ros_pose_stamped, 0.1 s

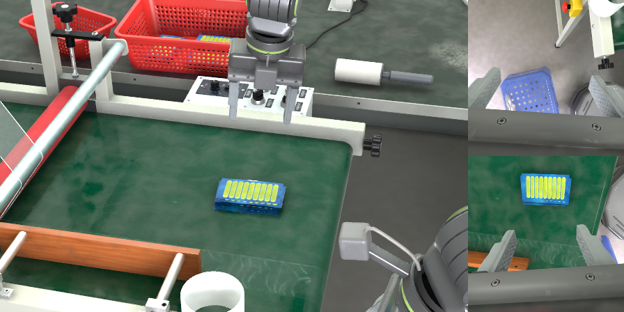R 287 -469 979, -1 -14 -99, -69 71 -9, 74. L 595 -24 1024, 15 -45 -88, -92 -38 3, 110. Camera 1011 269 1622, -55 -61 -57, -73 68 -2
right_pose: {position: {x: 0.2866, y: -0.4686, z: 0.9795}, orientation: {x: 0.373, y: -0.925, z: 0.064, w: 0.032}}
right_gripper: {position: 0.0740}
left_pose: {position: {x: 0.5947, y: -0.0237, z: 1.0245}, orientation: {x: 0.808, y: -0.536, z: 0.192, w: 0.148}}
left_gripper: {position: 0.1100}

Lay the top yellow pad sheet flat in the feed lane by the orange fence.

right_pose: {position: {x: 0.2839, y: -0.4742, z: 0.9653}, orientation: {x: 0.441, y: -0.894, z: 0.077, w: 0.038}}
left_pose: {position: {x: 0.5946, y: -0.0241, z: 1.0245}, orientation: {x: 0.808, y: -0.536, z: 0.193, w: 0.148}}
